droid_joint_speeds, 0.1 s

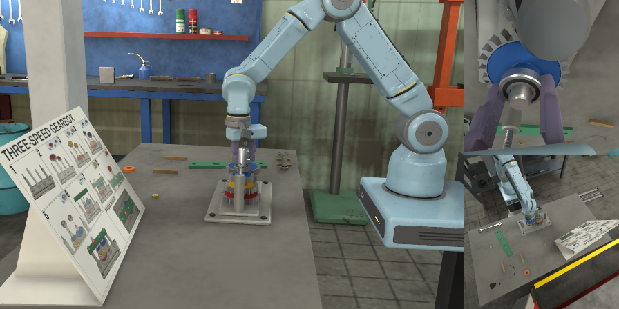R joints 1 33 8 107 -19 48 60, 548 43 115, 0 0 -100, 88 47 0, 38. Torso joints 513. Base. Camera 494 1226 448, 6 -96 -26, -100 -6 2

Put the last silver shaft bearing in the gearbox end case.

[0.00, -0.06, 0.00, -0.01, -0.01, 0.08, -0.03, 0.29, 0.001, 0.000, 0.000, 0.00]
